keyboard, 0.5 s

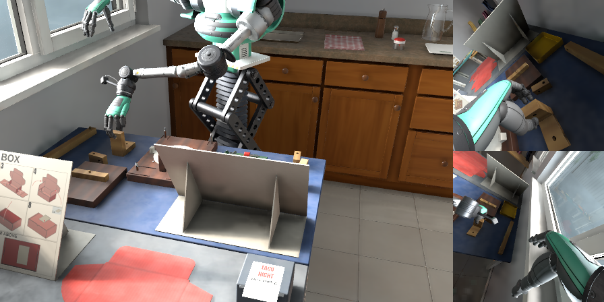R -511 384 1790, -1 100 0, -55 0 -83, 96, tips 15 -12 123, 21 106 124, 4 106 125, -13 107 122, -28 104 102. L -416 696 1483, 0 100 -1, 34 0 94, 38, tips 15 -20 124, 24 -73 125, 6 -73 125, -10 -40 66, -22 -39 59. Base. Camera 1542, 0 46 89, 100 0 0

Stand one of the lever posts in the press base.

L> f5 s1
